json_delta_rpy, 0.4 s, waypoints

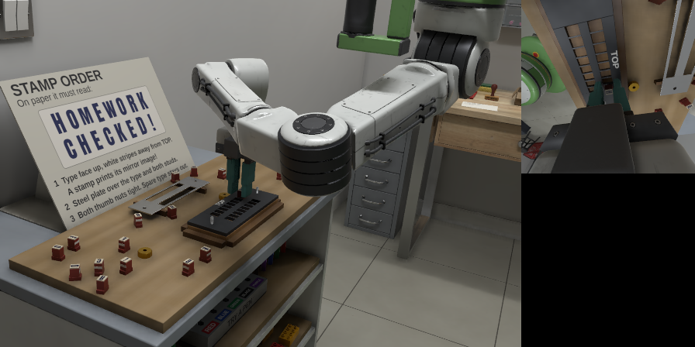R 671 117 66, 0 0 -100, 100 0 0, 21. Base. Camera 184 1010 487, 42 -84 -35, -88 -47 7

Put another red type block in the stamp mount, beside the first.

{"arm": {"position": {"x": 10.0, "y": 22.9, "z": 17.1}, "rotation": {"roll": 0.1, "pitch": -0.2, "yaw": 0.0}}, "base": {"forward": 0.1, "left": 0.0, "turn_left": 0.0}}
